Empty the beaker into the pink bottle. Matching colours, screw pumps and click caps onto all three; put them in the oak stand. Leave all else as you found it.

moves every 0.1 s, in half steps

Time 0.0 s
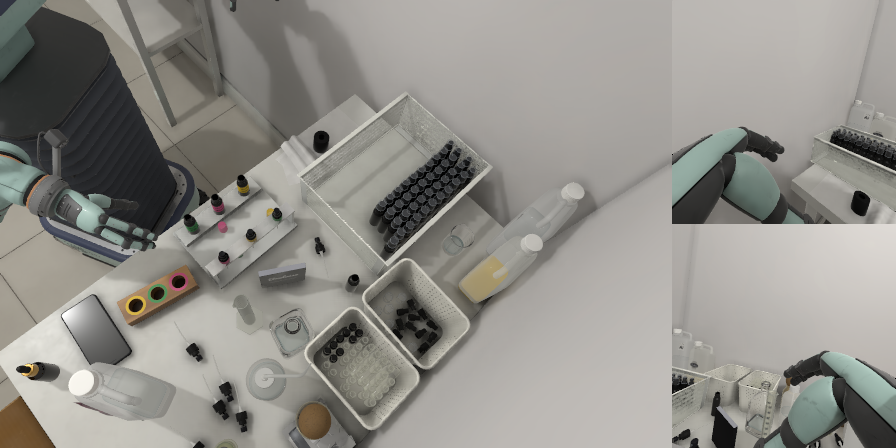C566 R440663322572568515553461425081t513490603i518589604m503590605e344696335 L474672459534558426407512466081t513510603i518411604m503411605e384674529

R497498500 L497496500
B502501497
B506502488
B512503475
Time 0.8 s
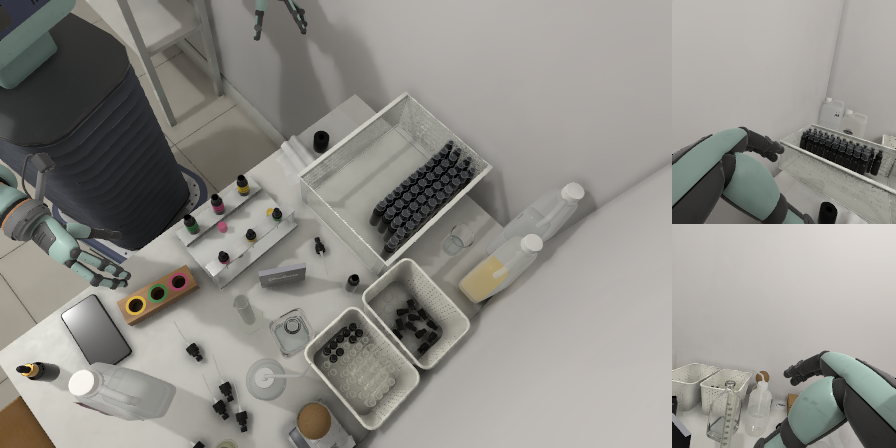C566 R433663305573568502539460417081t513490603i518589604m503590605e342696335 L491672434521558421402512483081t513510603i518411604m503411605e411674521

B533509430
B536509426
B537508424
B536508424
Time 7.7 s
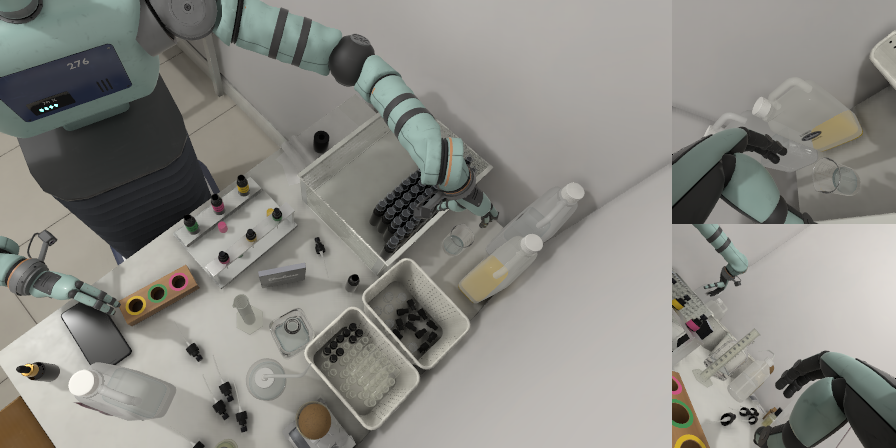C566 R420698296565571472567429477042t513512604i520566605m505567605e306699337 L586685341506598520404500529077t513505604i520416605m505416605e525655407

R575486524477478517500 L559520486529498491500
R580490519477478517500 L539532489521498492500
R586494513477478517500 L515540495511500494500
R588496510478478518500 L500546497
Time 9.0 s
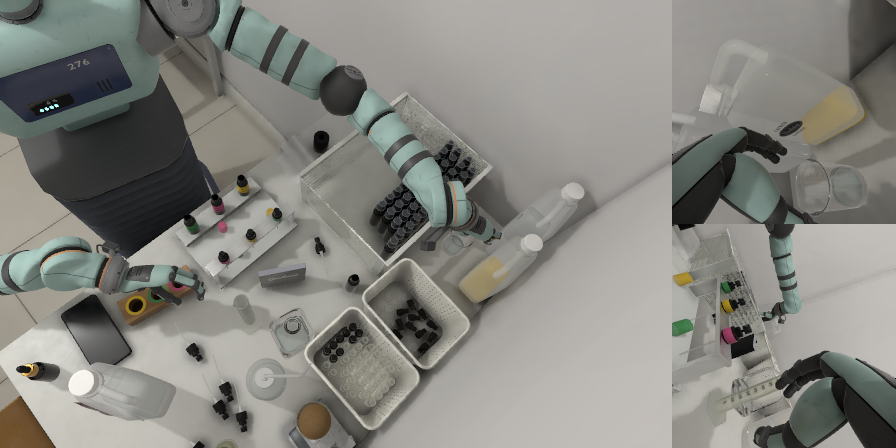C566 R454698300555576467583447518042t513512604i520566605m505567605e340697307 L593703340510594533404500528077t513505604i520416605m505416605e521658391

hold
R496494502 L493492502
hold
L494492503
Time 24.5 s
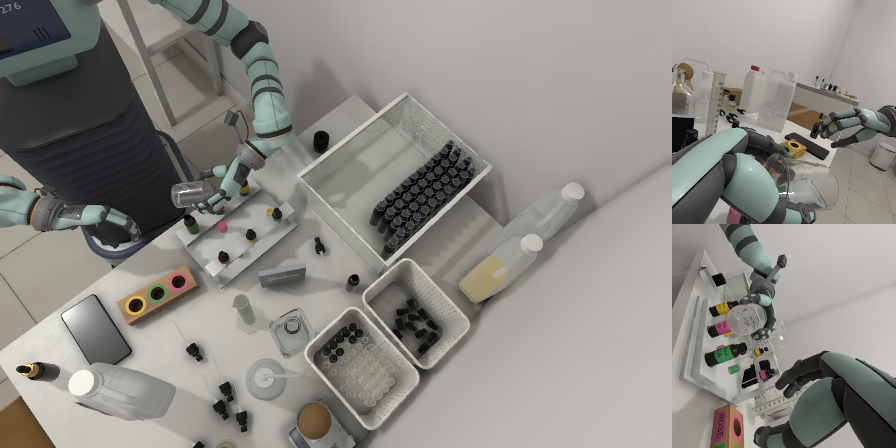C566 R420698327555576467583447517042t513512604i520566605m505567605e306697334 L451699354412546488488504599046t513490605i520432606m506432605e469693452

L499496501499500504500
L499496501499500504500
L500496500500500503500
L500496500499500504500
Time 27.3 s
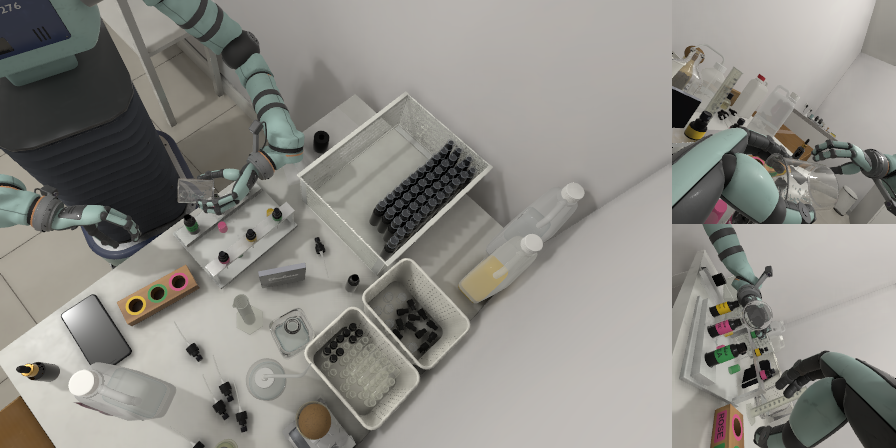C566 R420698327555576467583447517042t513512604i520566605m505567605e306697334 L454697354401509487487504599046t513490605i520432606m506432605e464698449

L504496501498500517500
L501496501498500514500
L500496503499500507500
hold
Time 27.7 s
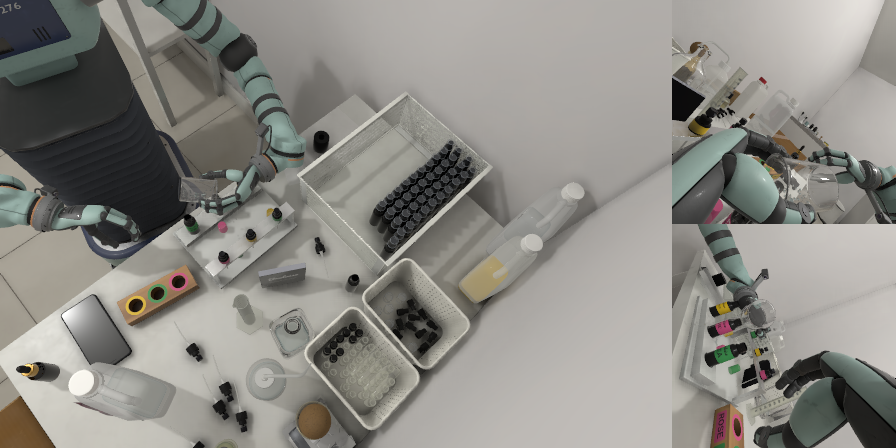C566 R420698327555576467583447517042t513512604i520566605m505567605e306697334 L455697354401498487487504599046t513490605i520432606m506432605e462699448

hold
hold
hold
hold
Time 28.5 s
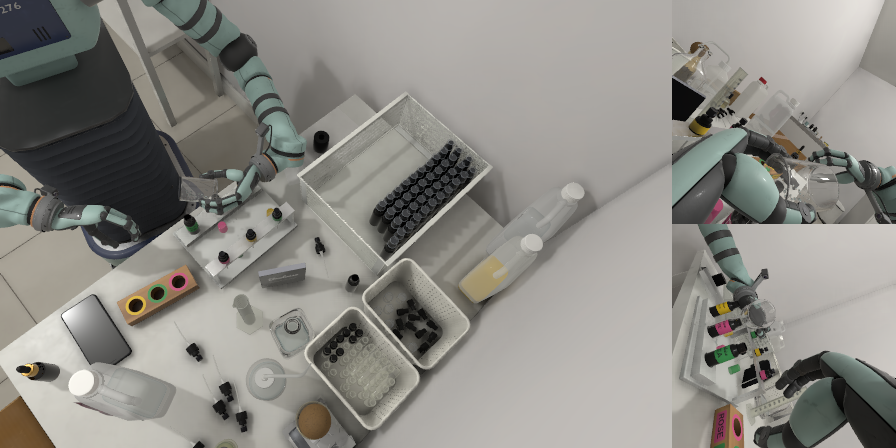C566 R420698327555576467583447517042t513512604i520566605m505567605e306697334 L455697354401498487487504599046t514490605i520432606m506432605e463699448

hold
hold
hold
hold
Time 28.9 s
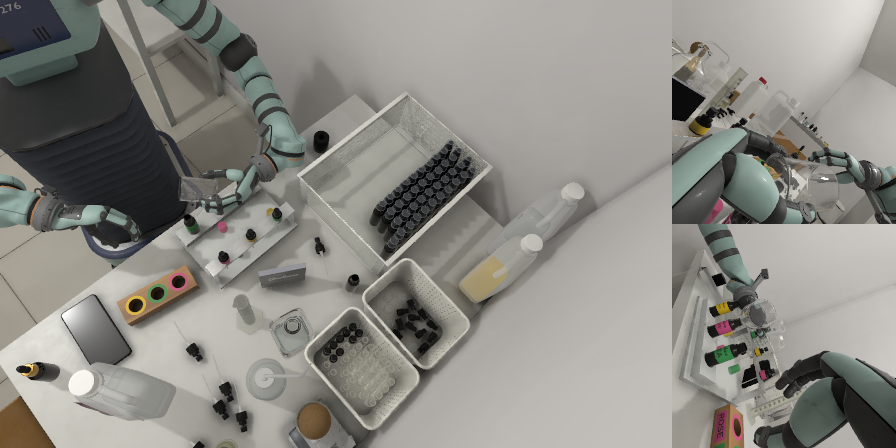C566 R420698327555576467583447517042t513512604i520566605m505567605e306697334 L455697354401498487487504599046t514490605i520432606m505432605e463699448

hold
L494496500501500490500
L491494498503500476500
L490492499503500467500
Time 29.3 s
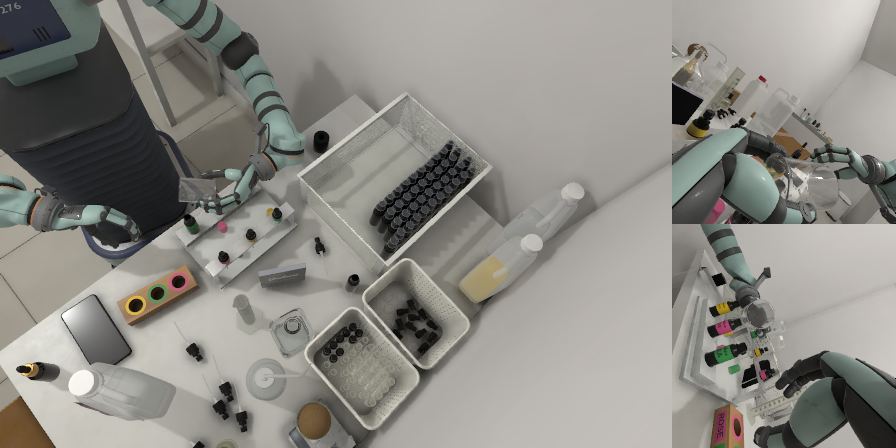C566 R420698327555576467583447517042t513512604i520566605m505567605e306697334 L455697354401507487487504599046t515490605i520432606m505432605e464698449

L489490501502500464500
L487490499504498463500t499488499e516486506
L487492499504498463500e516486503
L487490499505500464500e519482503
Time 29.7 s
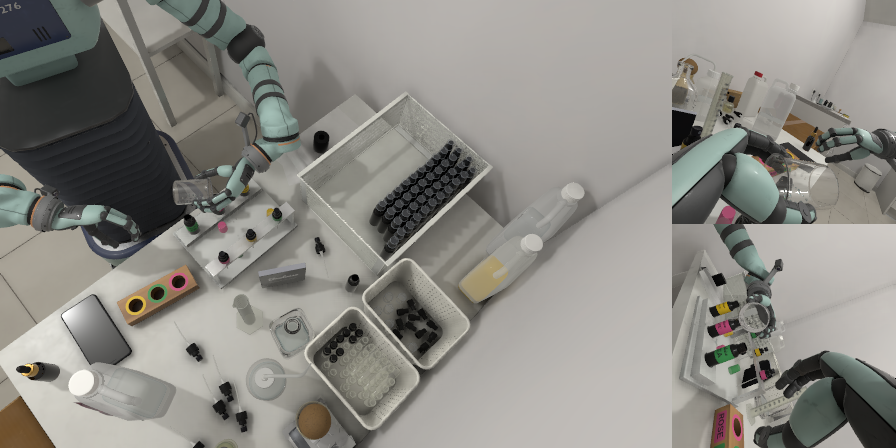C566 R420698327555576467583447517042t513512604i520566605m505567605e306697334 L452697354407534486487505599046t514490605i520432606m505432605e468695451

L487490499505500464500e523478502
L487488499504500463500
L486484501504500463500
L486482501505500464500
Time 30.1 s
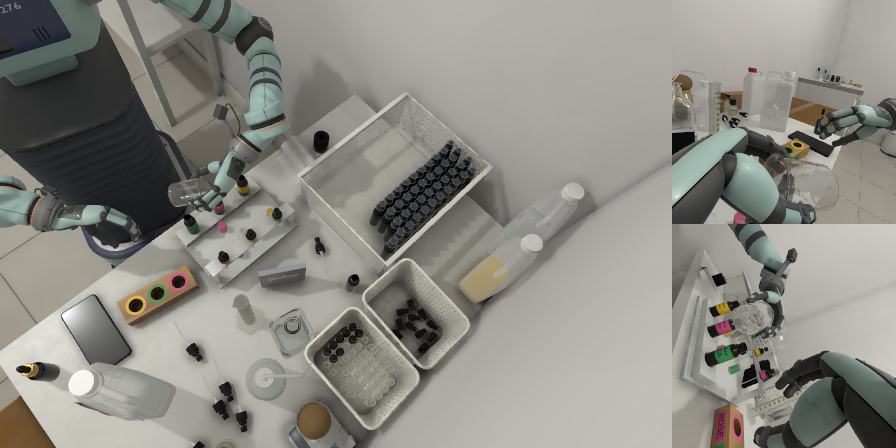C566 R420698327555576467583447517042t513512604i520566605m505567605e306697334 L450696353420559488489504599046t513490605i520432606m506432605e473689452

L487482499505500464500
L486482498504502463500
L489482501504500463500
L501478501505498464500e523470483
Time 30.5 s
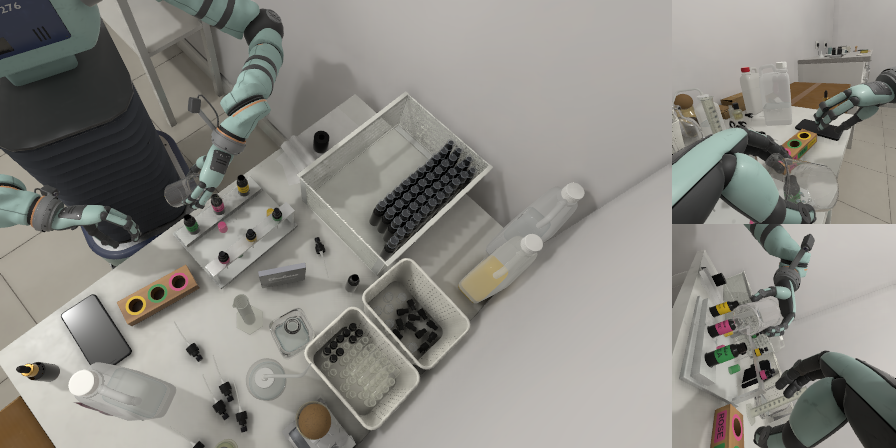C566 R420698327555576467583447517042t513512604i520566605m505567605e306697334 L449693353439579491490504599046t513490605i520432606m506432605e479682450

L517474502505498464500
L527474503505498464500
L533474503507498466500
L533474503507498466500
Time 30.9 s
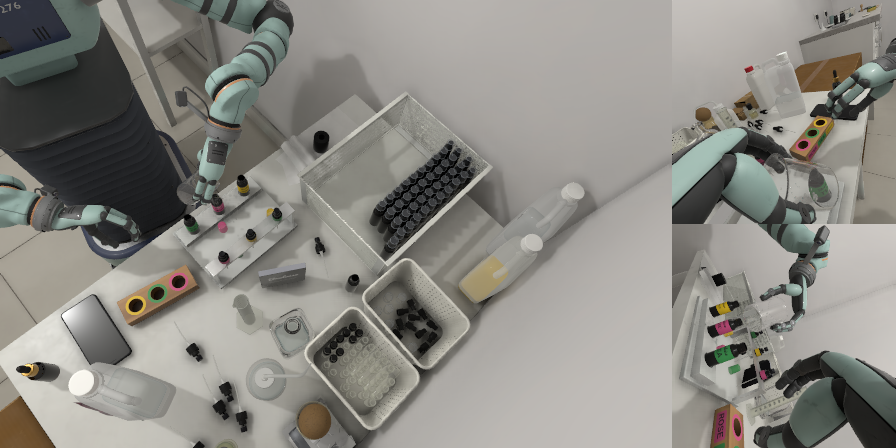C566 R420698327555576467583447517042t513512604i520566605m505567605e306697334 L455689353462592494489502599046t513490605i520432606m506432606e485673447

L533474503507496463500
L536474502507496463500
L538474502505496464500
L538476502505498464500
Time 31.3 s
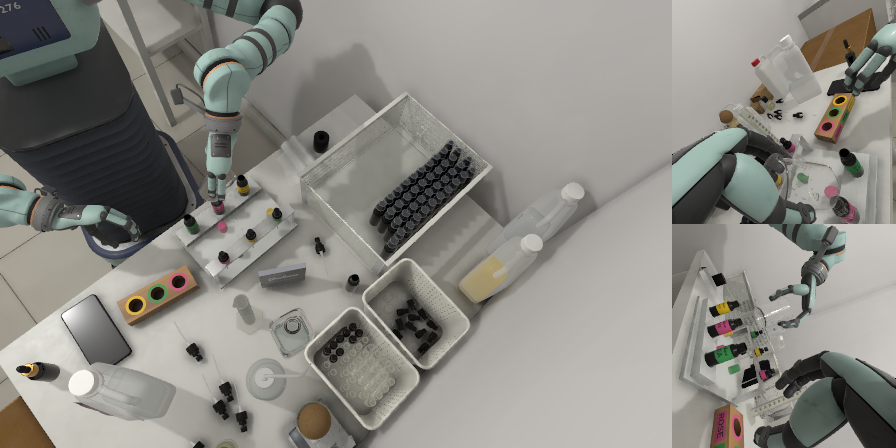C566 R420698327555576467583447517042t513512604i520566605m505567605e306697334 L464684354489599498486501599046t513490605i520432606m506432606e489663445

L541476502507498463500e510474482
L541478502507496463500
L543478501505496464500
L537478501506498470500
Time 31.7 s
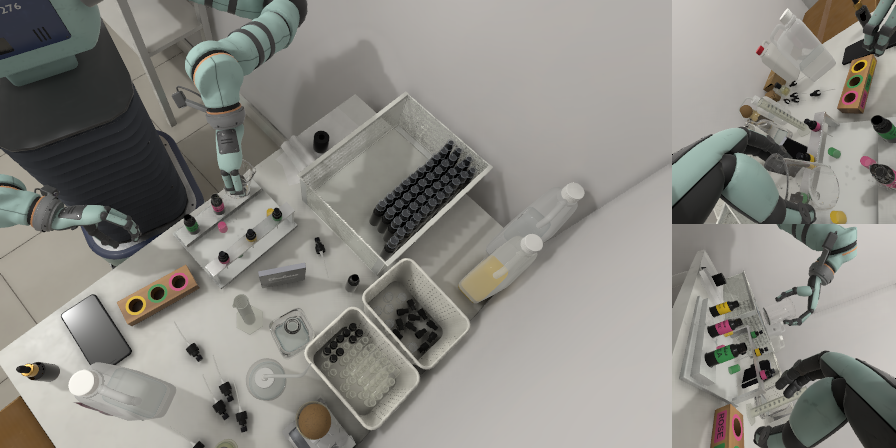C566 R420698327555576467583447517042t513512604i520566605m505567605e306697334 L473681354513599502485500599046t513490605i520432606m506432606e491657442

L528482501503498476500
L517490502502498486500
L504494501
hold
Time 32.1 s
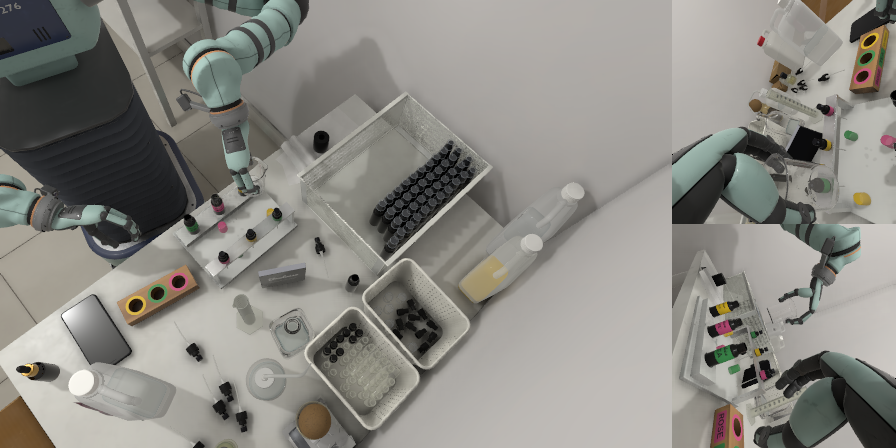C566 R420698327555576467583447517042t513512604i520566605m505567605e306697334 L480678354527596504483500599046t513490605i520432606m506432606e492655441

Lt501488499
B501500500
B508503500
B520508500
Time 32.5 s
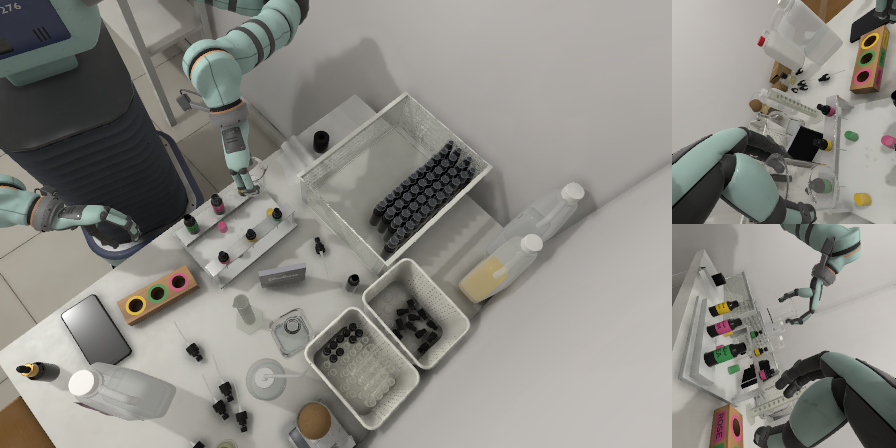C566 R421697326556576467583447518042t513512604i520566605m505567605e308697333 L480677354528596504483500599046t514490605i520432606m506432606e493655440

B534513500
B545517500
B551519500
B552520501
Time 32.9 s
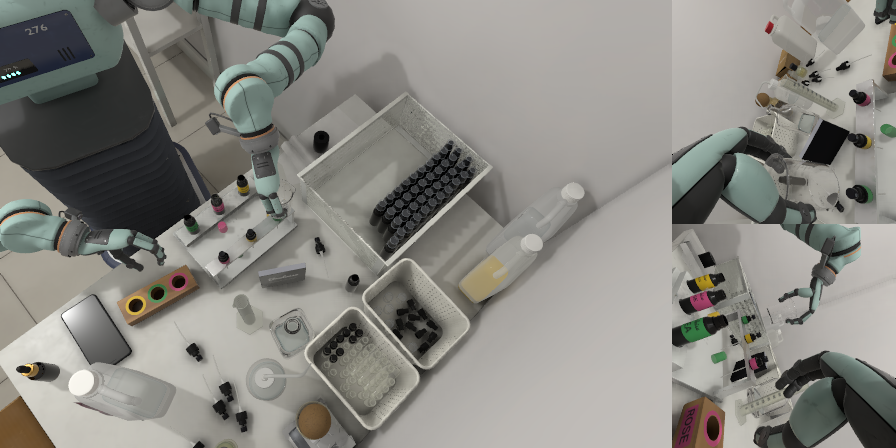C566 R437698313555577467583447517042t513512604i520566605m505567605e323697321 L496679341527596505483500599046t514490605i520432606m506432606e508656427

B549519501
B541516500
B530511500
B516506500
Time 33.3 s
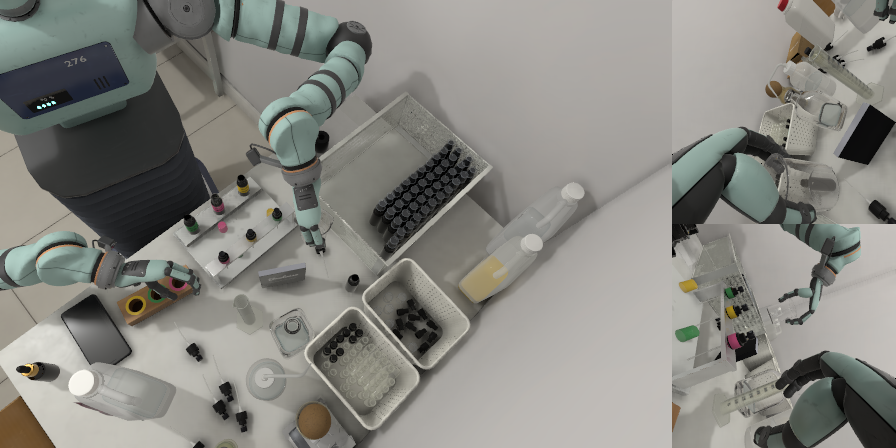C566 R453698301555577467583447518042t513512604i520566605m505567605e338697309 L512679329527596505483500599046t514490605i520432606m506432606e523655416

hold
hold
hold
hold
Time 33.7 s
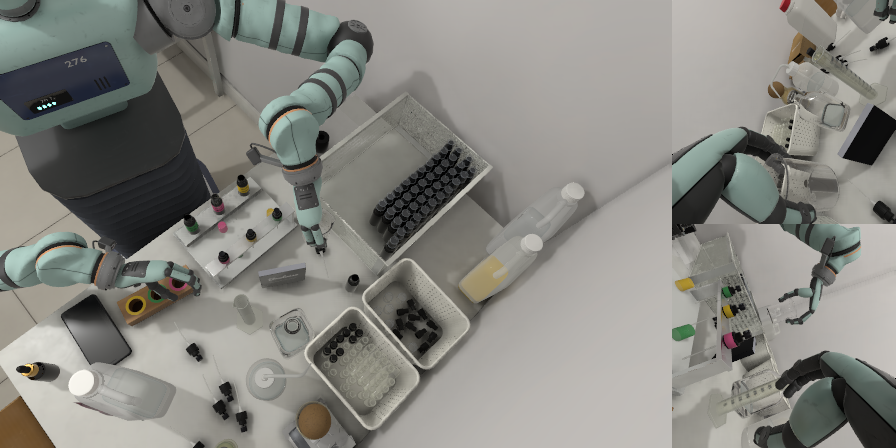C566 R452697302556576467583447518042t513512604i520566605m505567605e339697308 L511677329528596504483501599046t514490605i520432606m506432606e524655415

hold
hold
hold
hold
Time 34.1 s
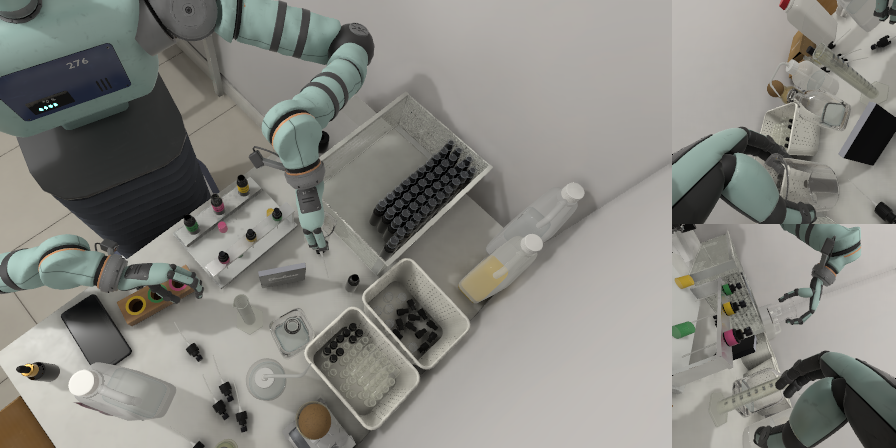C566 R453698301555576467583447518042t513512604i520566605m505567605e339697308 L512678328527596505483500599046t514490605i520432606m506432606e524655415

hold
L501496501
L514498502500494500500
L530496506500486500500
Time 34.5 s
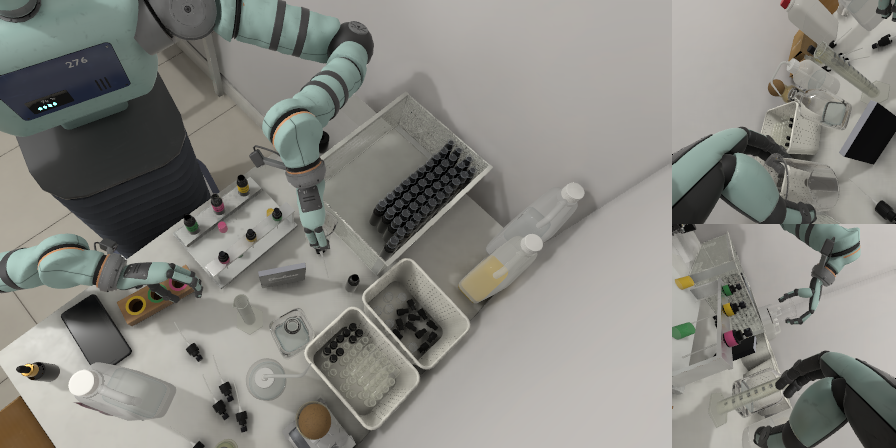C566 R453698301556576467583447518042t513512604i520566605m505567605e339697308 L513678329527596505481500598046t514490605i520432606m506432606e524655416

L553496507500478500500
L571496510501470499500
L583494513501466499500
L584494511501464499500
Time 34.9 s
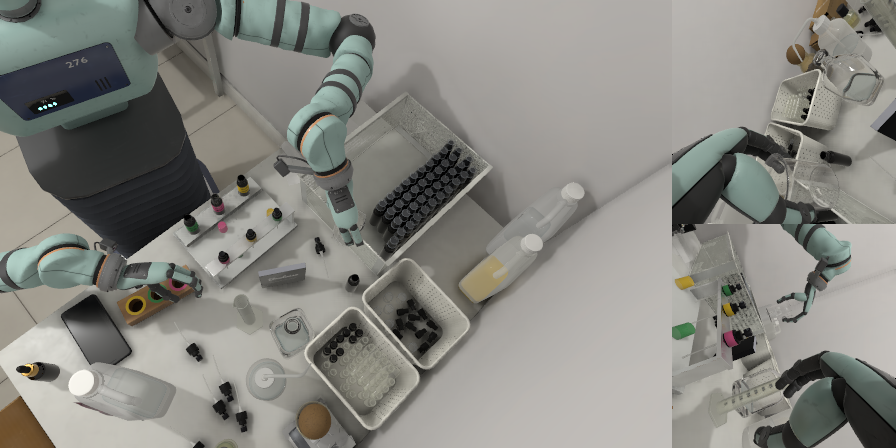C566 R453698301556576467583447518042t513512604i520566605m505567605e339697308 L528678331525596511461499592046t514490605i520432606m506432606e525652418

L585496510501464499500
L587496511501464499500
L586496513501464499500
L586494513500464497500
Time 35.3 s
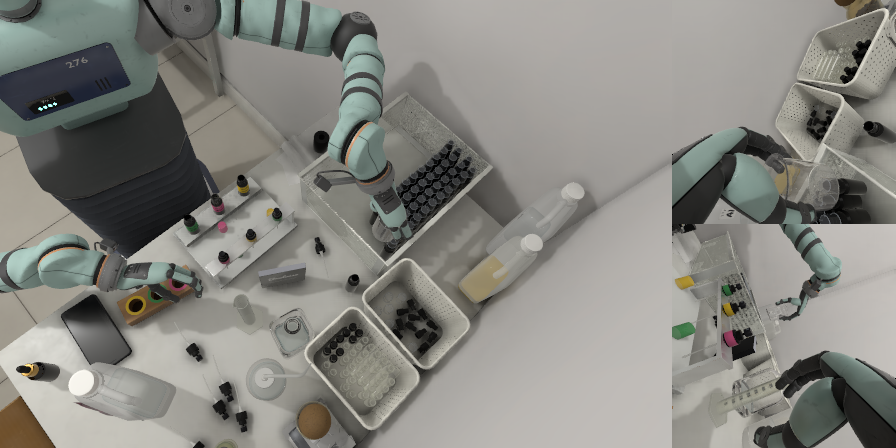C566 R453698301556576467583447518042t513512604i520566605m505567605e339697308 L548678333521596519438498578046t514490605i520432606m506432606e525651416

L586494513500464497500
L586494513501464499500
L587496511501464499500
L585496510500464497500
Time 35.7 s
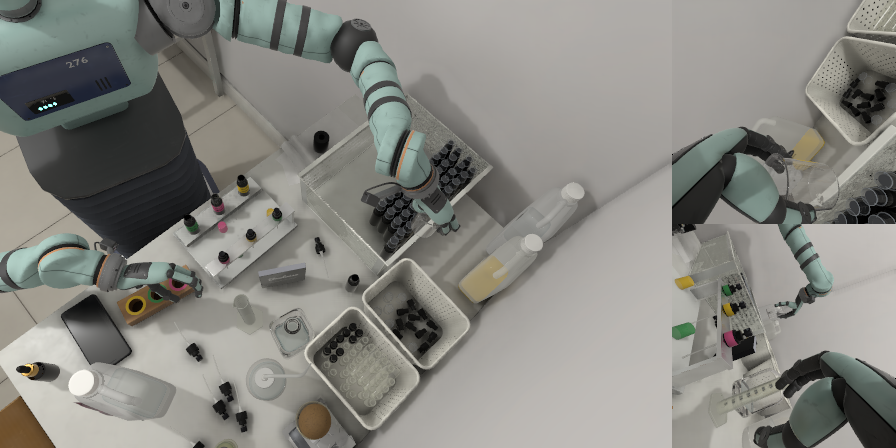C566 R453698301555576467583447518042t513512604i520566605m505567605e339697308 L565678336515596524421497561046t514490605i520432606m506432606e525650410

L584496511501464496500
L586496513503464497500
L583500510501466499500
L576510509500470497500
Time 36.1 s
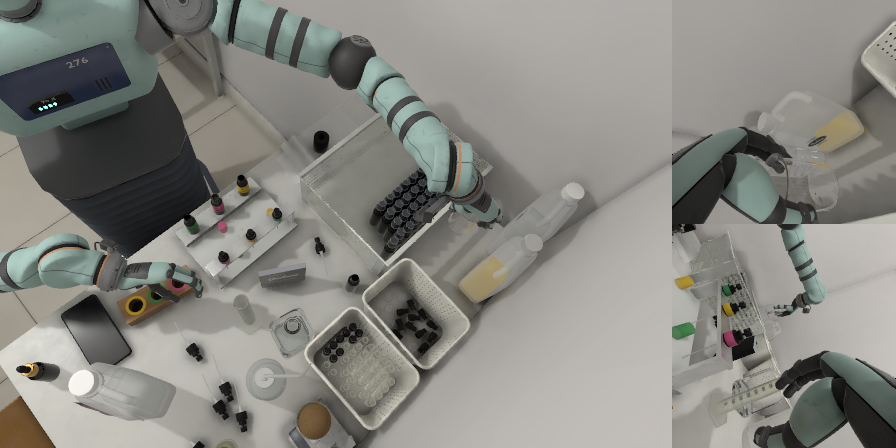C566 R453698301555576467583447518042t513512604i520566605m505567605e339697308 L586679339507595529406496534046t514490605i520432606m506432606e524648398

L547532507501480496500
L519550503
L501560501500498497500
L497560500
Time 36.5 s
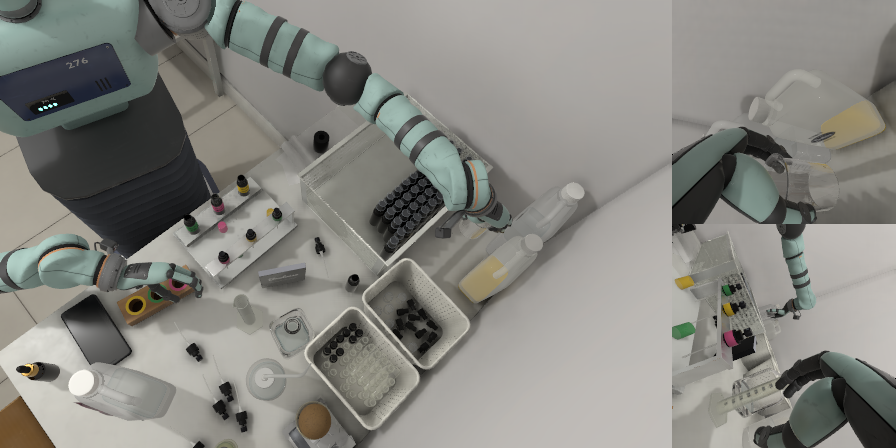C566 R453698301555576467583447518042t513512604i520566605m505567605e339697308 L593687340505595530403497525046t514490605i520432606m506432606e522650391

L497558500
L494560500
L496558502
L496556502
